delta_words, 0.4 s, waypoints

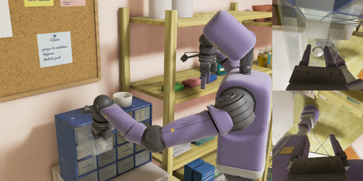R 280 358 1179, 0 100 0, 41 0 91, 68. L -131 527 990, -9 96 26, 79 -9 60, 36. Camera 779, 0 31 95, 100 1 0

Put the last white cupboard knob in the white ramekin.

R right 0 L right 0 tipaway 0 close 12
